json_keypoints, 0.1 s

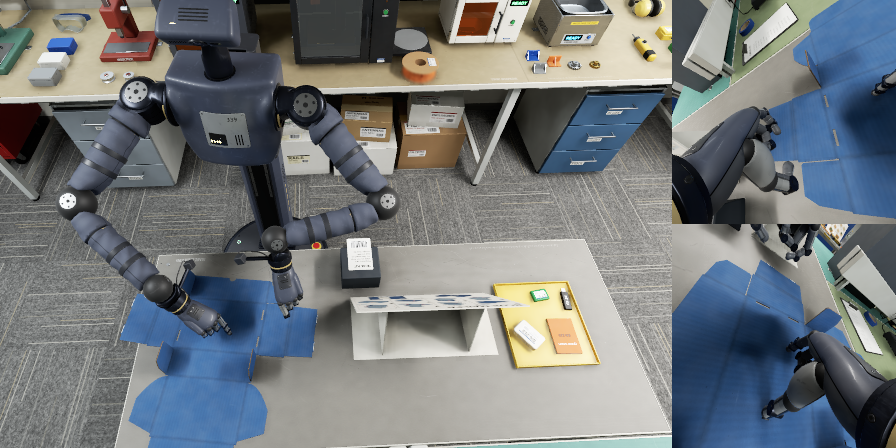R 537 -34 14, 1 0 -100, 34 94 1, 67, tips 15 -10 124, 14 101 125, 6 44 66, -10 42 59, -22 41 53. L 473 176 76, -9 -4 -100, -94 -33 10, 30, tips 16 -16 107, 16 -78 108, 6 -44 75, -10 -40 66, -21 -39 59. Base. Camera 934 361 1186, -56 -4 -83, -7 100 0
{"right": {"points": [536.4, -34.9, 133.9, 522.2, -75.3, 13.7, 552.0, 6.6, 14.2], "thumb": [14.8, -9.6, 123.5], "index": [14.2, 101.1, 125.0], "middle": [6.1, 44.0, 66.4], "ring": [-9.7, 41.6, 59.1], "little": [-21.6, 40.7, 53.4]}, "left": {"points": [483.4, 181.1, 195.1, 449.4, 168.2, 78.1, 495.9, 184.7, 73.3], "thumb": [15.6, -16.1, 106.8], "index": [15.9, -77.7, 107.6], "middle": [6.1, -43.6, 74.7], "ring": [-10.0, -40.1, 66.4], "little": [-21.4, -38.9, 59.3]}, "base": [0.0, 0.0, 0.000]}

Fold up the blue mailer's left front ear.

{"right": {"points": [535.5, -37.3, 121.4, 523.1, -71.2, 1.4, 547.6, -3.5, 1.4], "thumb": [14.8, -5.6, 125.5], "index": [15.2, 99.1, 126.0], "middle": [6.1, 44.0, 68.8], "ring": [-9.7, 41.3, 61.5], "little": [-20.6, 39.7, 56.4]}, "left": {"points": [435.1, 188.0, 170.9, 400.0, 175.1, 54.2, 446.8, 191.9, 49.0], "thumb": [15.2, -16.2, 107.2], "index": [15.7, -78.4, 107.4], "middle": [6.1, -43.6, 75.0], "ring": [-10.1, -40.2, 65.9], "little": [-20.9, -38.9, 58.7]}, "base": [0.0, 0.0, 0.001]}
